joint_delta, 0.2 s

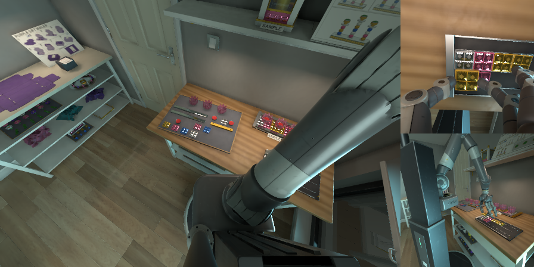R joints 42 21 -9 137 0 25 54, 285 -284 75, -1 -2 -100, -46 -89 2, 42, tips 0 -35 176, 30 95 176, 0 31 178, -30 107 171. Torso joints 770. Camera 8 156 824, 53 0 -85, 1 -100 0

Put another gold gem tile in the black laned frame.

R577514500474491511430485t500513497i500500500m500483495r500502499 T501
